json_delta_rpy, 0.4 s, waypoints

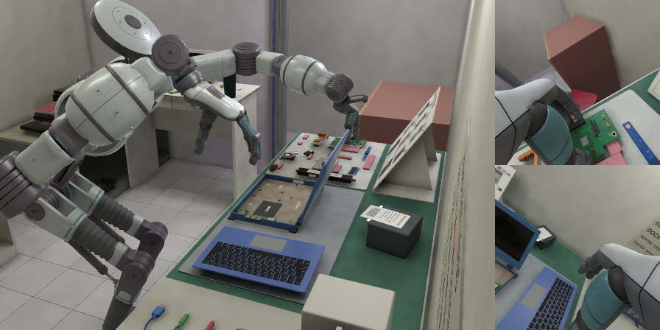R 560 -536 311, 1 0 -100, 97 -25 1, 119, tips 21 -14 152, 30 130 154, 6 130 155. L 944 306 31, 4 -8 -100, -30 -95 6, 56, tips 21 -19 153, 34 -95 154, 9 -96 154. Base. Camera 718 -1581 754, -9 91 -41, 100 10 -1

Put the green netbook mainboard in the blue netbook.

{"right": {"position": {"x": 0.3, "y": 0.2, "z": 0.1}, "thumb": {"thumb_x": -0.1, "thumb_y": 0.0, "thumb_z": 0.0}}, "left": {"position": {"x": 0.0, "y": -0.6, "z": 9.5}, "rotation": {"roll": 0.0, "pitch": 0.0, "yaw": -0.2}, "grip": 0.34, "thumb": {"thumb_x": 1.0, "thumb_y": -12.4, "thumb_z": -1.3}, "index": {"index_x": -0.7, "index_y": 5.4, "index_z": -0.6}, "middle": {"middle_x": -0.2, "middle_y": 5.2, "middle_z": -0.8}}}
